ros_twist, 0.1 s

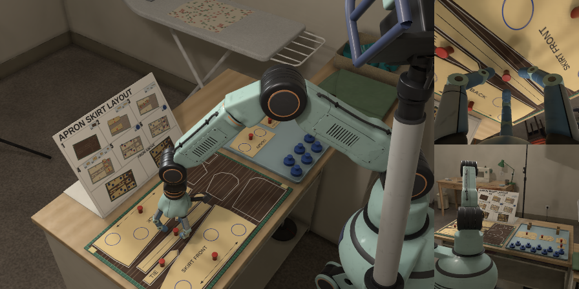R 458 318 46, 2 2 -100, -26 97 2, 47, tips 0 -32 146, 27 16 146, -27 16 146. Base. Camera -141 919 1126, 45 -60 -67, -80 -60 0

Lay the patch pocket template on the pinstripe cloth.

twist: {linear: {x: -0.002, y: -0.105, z: 0.112}, angular: {x: 0.00, y: 0.00, z: -0.13}}
gripper: {position: 0.047}
thumb: {thumb_x: 0.000, thumb_y: 0.003, thumb_z: 0.010}
index: {index_x: 0.000, index_y: 0.000, index_z: 0.000}
middle: {middle_x: 0.000, middle_y: 0.000, middle_z: 0.000}
cmd_vel: {linear: {x: 0.000, y: 0.000}, angular: {z: 0.00}}
